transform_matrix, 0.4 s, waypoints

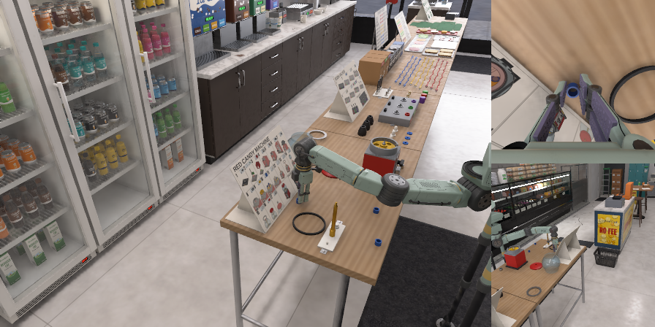R 852 199 30, 0 0 -100, -74 68 0, 22. Base. Camera 409 1404 998, 44 -73 -53, -87 -50 -3
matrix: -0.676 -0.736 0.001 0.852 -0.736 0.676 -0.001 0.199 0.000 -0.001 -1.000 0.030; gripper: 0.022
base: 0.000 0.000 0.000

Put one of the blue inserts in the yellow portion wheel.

matrix: -0.893 -0.450 -0.002 0.781 -0.450 0.893 -0.001 0.111 0.002 0.000 -1.000 0.134; gripper: 0.011
